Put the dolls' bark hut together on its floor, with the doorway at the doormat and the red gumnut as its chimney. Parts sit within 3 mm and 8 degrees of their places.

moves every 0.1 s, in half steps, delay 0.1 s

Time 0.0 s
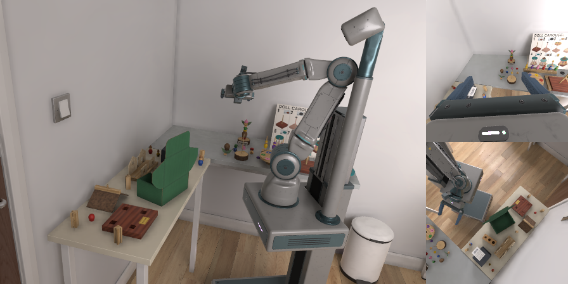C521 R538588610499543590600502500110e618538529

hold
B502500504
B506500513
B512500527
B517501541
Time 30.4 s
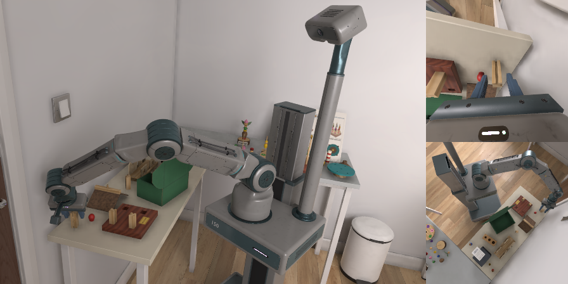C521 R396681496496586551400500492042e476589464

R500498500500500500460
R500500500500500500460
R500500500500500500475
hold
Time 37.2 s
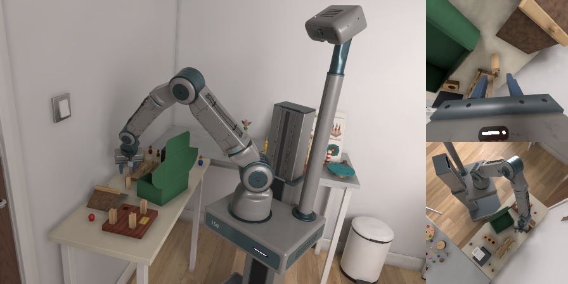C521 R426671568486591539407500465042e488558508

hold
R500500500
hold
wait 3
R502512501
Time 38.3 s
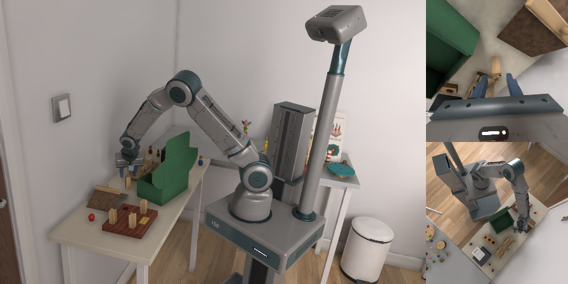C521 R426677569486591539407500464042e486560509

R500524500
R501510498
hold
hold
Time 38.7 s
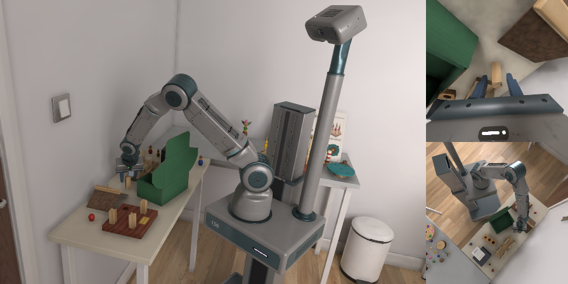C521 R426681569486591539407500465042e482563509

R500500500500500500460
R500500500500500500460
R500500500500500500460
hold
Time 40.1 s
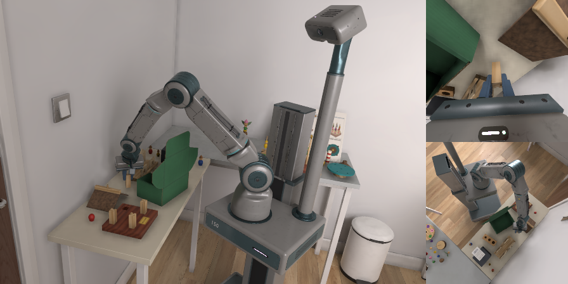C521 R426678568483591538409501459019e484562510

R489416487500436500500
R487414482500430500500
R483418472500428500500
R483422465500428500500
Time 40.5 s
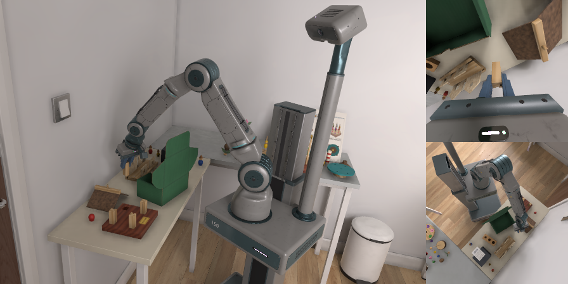C521 R424661565469591527436501423019e499550520

R482432454500428500500
R485442441498428499500
R487458429498428499500
R492474420498428499500e530502544
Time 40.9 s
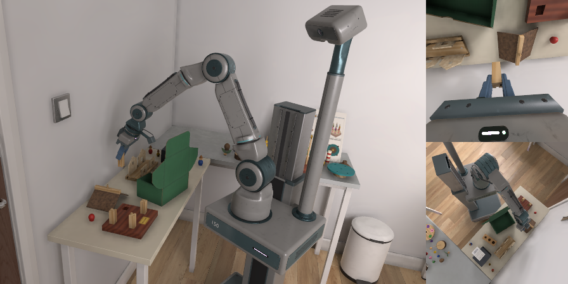C521 R420648555460591508482501402019e513545530

R499494415497426501500
R507510417497426501500
R515526419498426499500
R520536422500428500500
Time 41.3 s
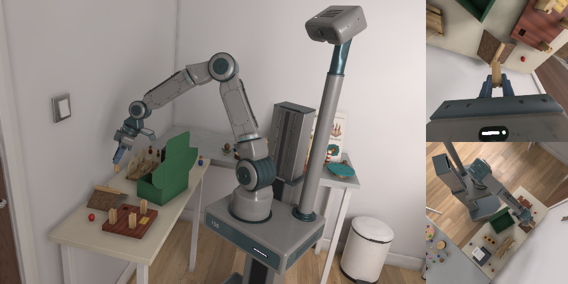C521 R421647538461591487533500406019e517546539

R525546429500428500500
R530554437499428502500
R534564446498428499500
R539568455498430499500
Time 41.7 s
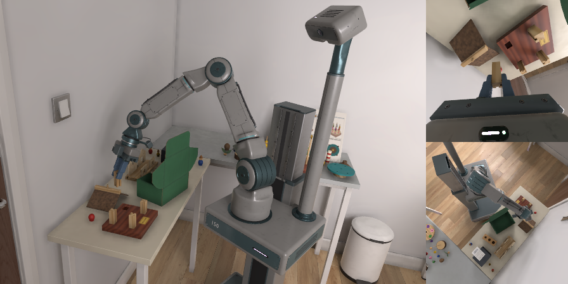C521 R426657524473591469575500434019e515552549

R539568471500436500500
R535562483499446502500
R523544495500462500500
R514526499500478500500
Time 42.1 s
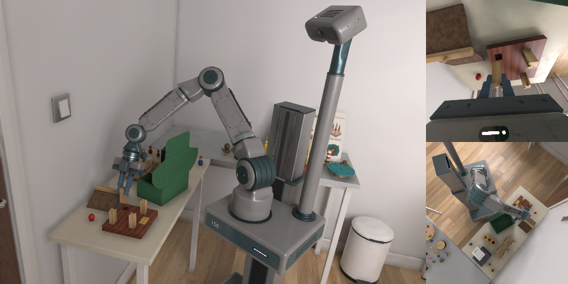C521 R434670519488591460596500471019e509563560

R506510501
hold
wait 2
R500500500
hold
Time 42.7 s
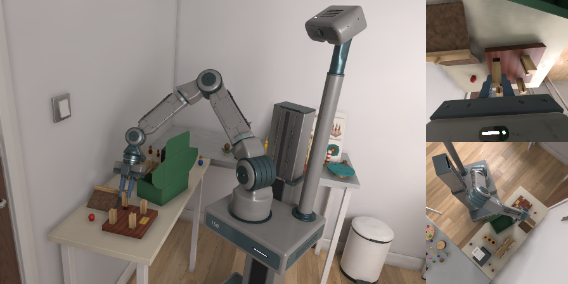C521 R435673519491591460597500477019e508566562

hold
R500502500
R500506500
R500510500501500503500
R501512498
R501512498
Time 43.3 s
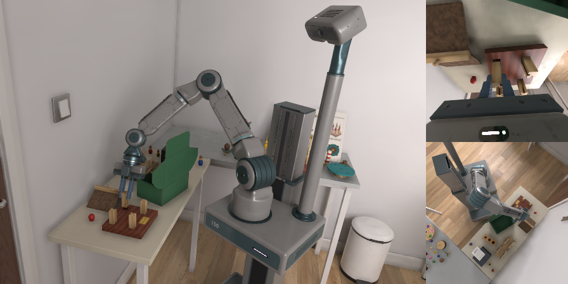C521 R435674519490591460597501477019e507567562

R500512500
R500512500
R500512500
R500512500
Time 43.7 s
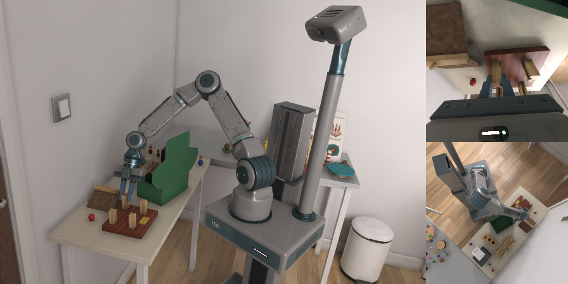C521 R435677519490591460597501477019e506568563

R500514500
R500512500
hold
hold
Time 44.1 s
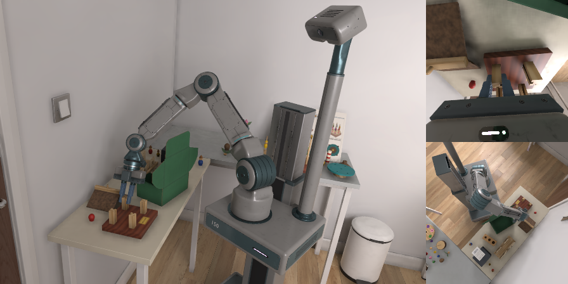C521 R435679519490591460597501477019e505569563

R500502500500500500513
R500500500
hold
hold
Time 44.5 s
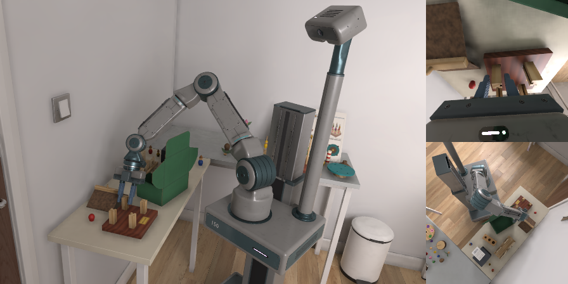C521 R435679519490591460597501477032e505569563

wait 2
R500486500
R501468503500500500492
R502442522
R502424547500502500500e550474509
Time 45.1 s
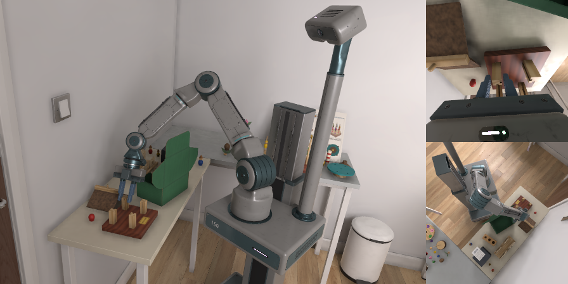C521 R435676519490591460597501477024e507568563

R501422573500512500500
R501434590498524499500
R497452588498544499500
R496464582497562501500
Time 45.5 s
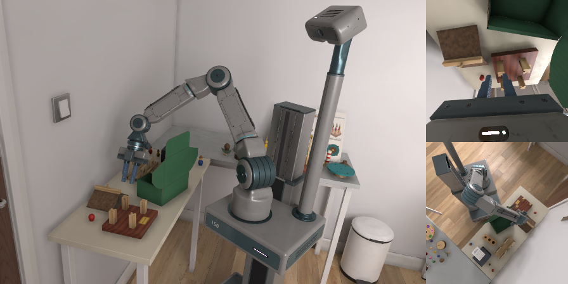C521 R435661532486591461595501469024e518562564

R494474577497570501500
R495480575497570501500
R493486574497570501500
R495488575499572502500
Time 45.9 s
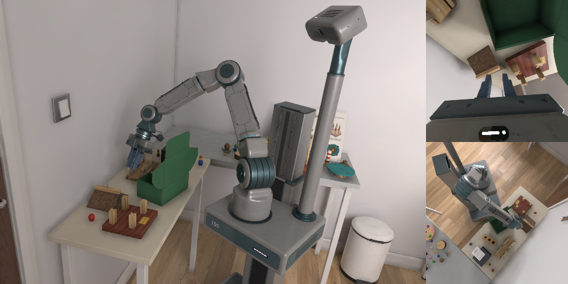C521 R434655548470590469571500430024e526555560

R497492576500572500500
R498496574500572500500
R498500574501570503500
R501502573501570503500
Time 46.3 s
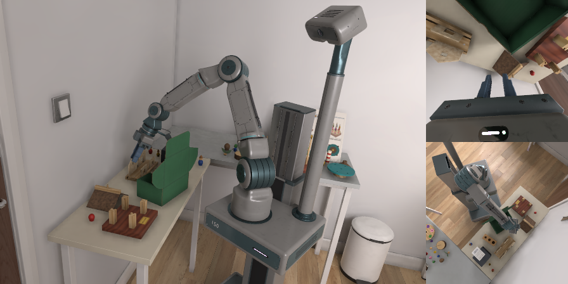C521 R433654564458590488527500404024e527549553

R503506573501570503500
R503510573501572503500
R504514571502572501500
R507514570502572501500
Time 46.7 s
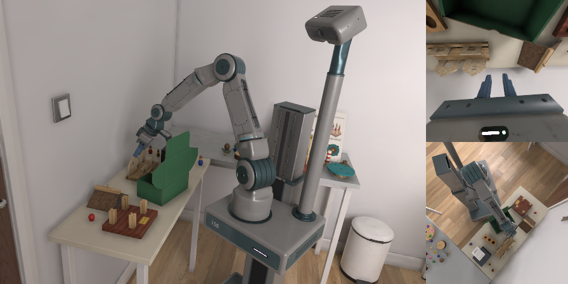C521 R434655579456589510478500403024e521547544

R508518568502572501500
R511522570502572501500
R511524570502572501500
R512526569502572501500
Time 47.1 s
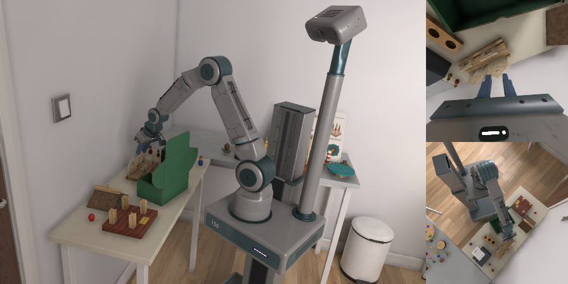C521 R436658594466588531433500426024e508549533

R516530566503570499500
R518534567504570500500
R521536566504572500500e417570481
R522538564503572499500
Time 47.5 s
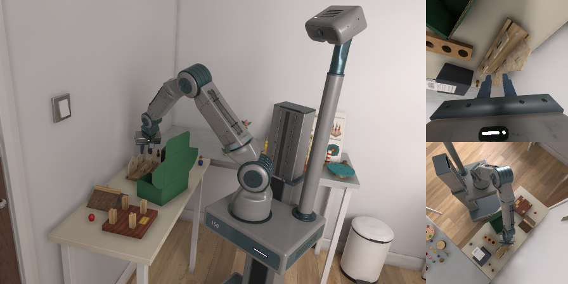C521 R439664608484588546405500468024e491558526

R523538558503564499500
R519536549503554499500
R516524534502538501500
R511514522502522501500
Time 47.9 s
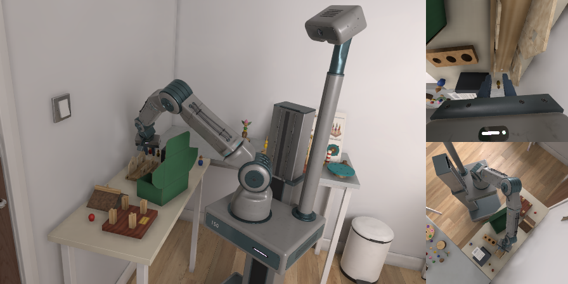C521 R443671619507587549401501513024e477574526

R506506510502510501500
hold
hold
hold
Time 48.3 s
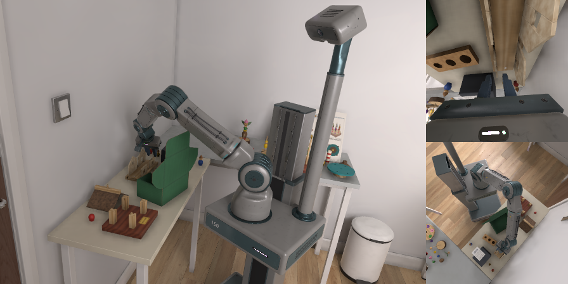C521 R444673622512586549403500523024e475578527

hold
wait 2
R503508499
R503518499
R503532499
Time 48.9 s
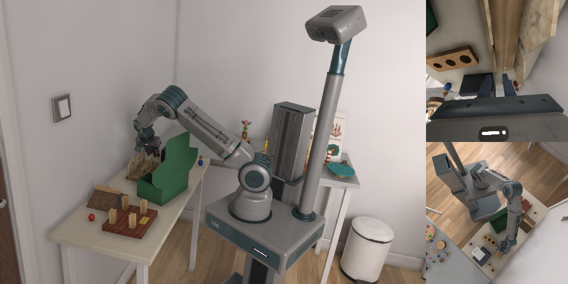C521 R444673622511586549403500523024e475578527

R500538500
R500532500
R500518500
hold
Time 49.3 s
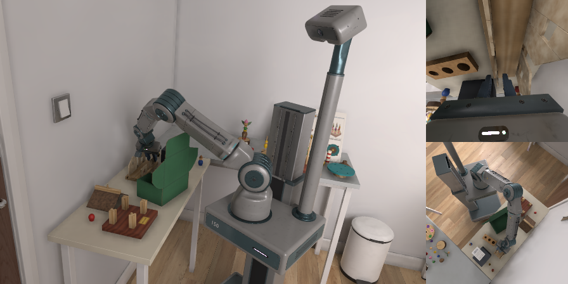C521 R444680622512586549403500523024e473581528

hold
R500500500500500500476
hold
hold
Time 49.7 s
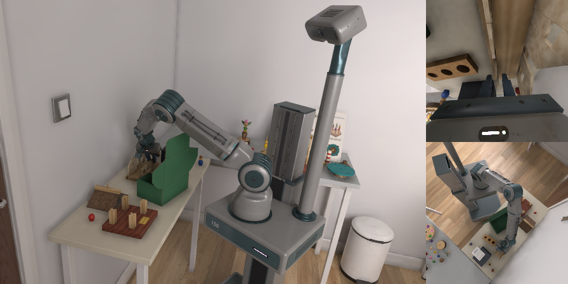C521 R445681622512586549403500523007e473582528

hold
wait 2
R500486500
R501468498
R499440490
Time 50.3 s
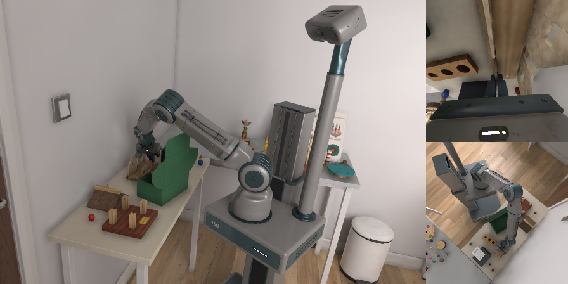C521 R445680622512586549403500523003e473581528

R496418475500498500500
R491406447500488500500
R486410422500476500500
R483422402501464498500
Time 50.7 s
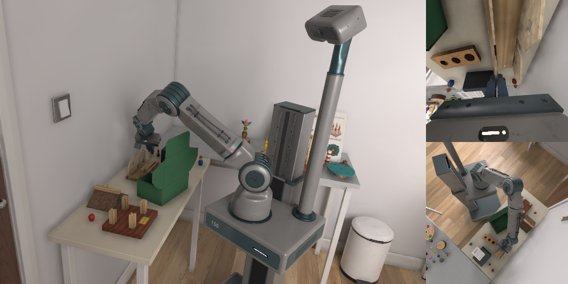C521 R444665617510586550402500520003e478571522

R482436392501460498500
R484448384498456499500
R484458379498454499500
R486468376498454499500
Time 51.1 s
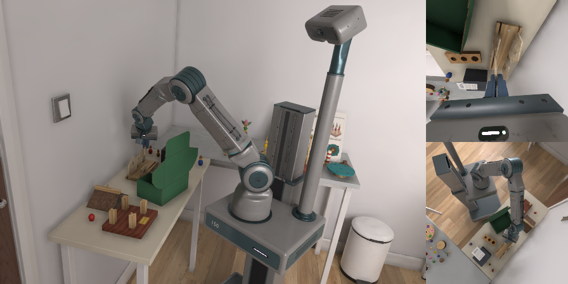C521 R440651595496586551400500492003e491555507

R488478372500454500500
R489486371500452500500
R492492370498450499500
R492502370498450499500
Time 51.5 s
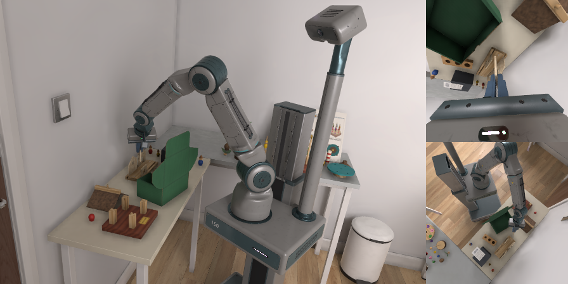C521 R437646569480586546409500460003e506545498

R495508369498450499500
R497516368500452500500
R501520370500452500500
R503528371500452500500
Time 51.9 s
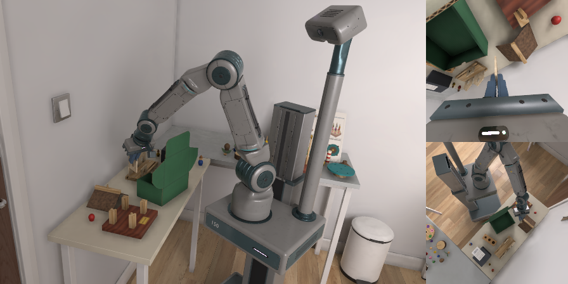C521 R436647543465586536428500430003e517540493

R504532372498454499500
R504536372498456499500
R505536375498458499500
R506536389500464500500
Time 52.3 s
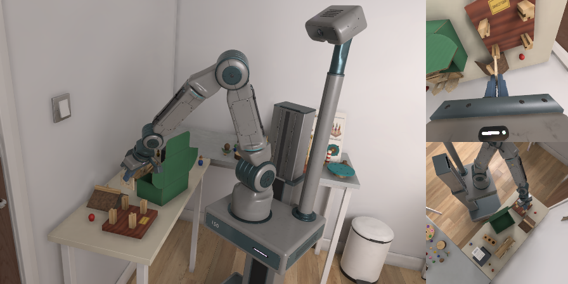C521 R436654516456587523455500411003e521539489

R506532410500470500500
R504522438500480500500
R503512465498488499500
R502504485
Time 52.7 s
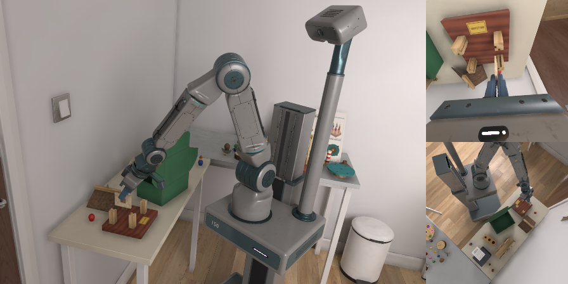C521 R437660497452587513475501403003e520541483

hold
hold
hold
hold
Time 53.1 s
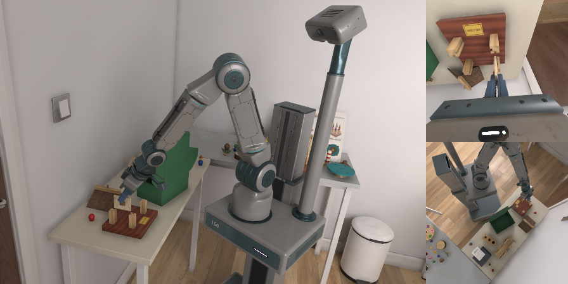C521 R438661495452587511477500403003e520541484

hold
R500502500
R500504500502500501500
R500508500
R500510500
R500512500
